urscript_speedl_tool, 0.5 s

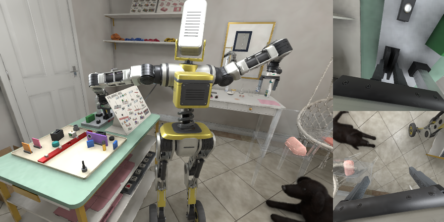R 747 222 1077, 0 100 0, -99 0 -13, 110. L -467 517 1138, 6 98 20, -96 0 27, 25. Base. Camera 560, 2 37 93, 100 -4 0

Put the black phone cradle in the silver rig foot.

speedl(in_tool([0.000, 0.000, 0.000, 0.00, 0.00, 0.00]), a=5) # right
rq_move(0) # right
speedl(in_tool([0.000, 0.000, 0.003, 0.00, 0.00, 0.00]), a=5) # left
rq_move(163) # left
set_base([0.000, 0.000, 0.000])
